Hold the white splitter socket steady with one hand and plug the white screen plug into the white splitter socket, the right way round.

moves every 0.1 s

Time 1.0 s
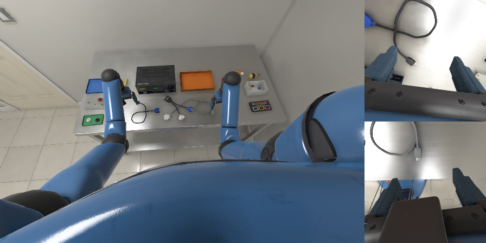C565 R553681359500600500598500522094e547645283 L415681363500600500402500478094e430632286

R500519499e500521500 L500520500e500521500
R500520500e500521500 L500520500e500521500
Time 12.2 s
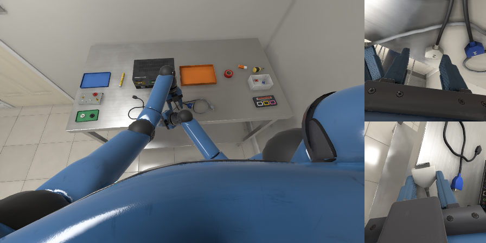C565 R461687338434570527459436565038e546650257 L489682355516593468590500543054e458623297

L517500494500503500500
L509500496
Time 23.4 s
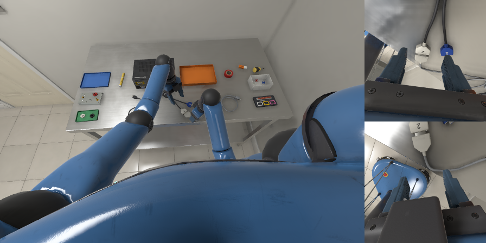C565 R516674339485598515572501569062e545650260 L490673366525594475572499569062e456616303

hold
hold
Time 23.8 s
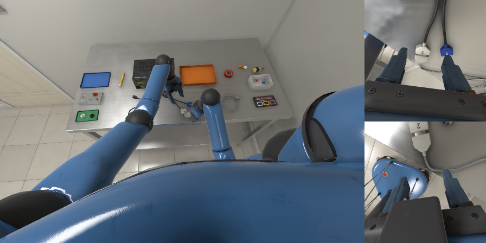C565 R516674339485598514572501569062e545650260 L490673366525594475572499569062e456616303

hold
hold
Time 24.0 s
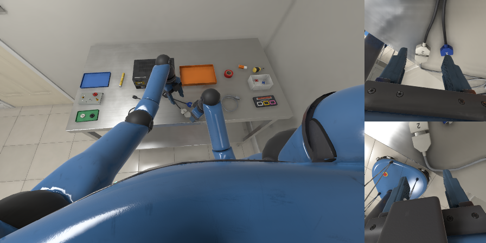C565 R516674339485598514572501569062e545650260 L490673366525594475572499569062e456616303

hold
hold
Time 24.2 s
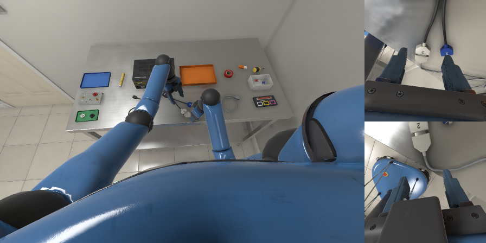C565 R516674339485598514572501569062e545650260 L490673366525594475572499569062e456616303

done
